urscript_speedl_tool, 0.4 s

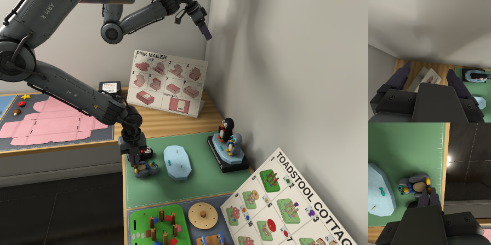R -162 679 657, 0 100 -1, -93 0 -36, 9. L 123 334 1204, 55 83 9, 15 0 -99, 94. Base. Camera 1514, 3 59 81, 100 -5 0

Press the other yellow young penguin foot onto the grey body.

speedl(in_tool([-0.002, -0.001, 0.015, 0.00, 0.00, 0.00]), a=5) # right
rq_move(254) # right
speedl(in_tool([0.000, 0.000, 0.000, 0.00, 0.00, 0.00]), a=5) # left
rq_move(0) # left
set_base([0.000, 0.000, 0.000])
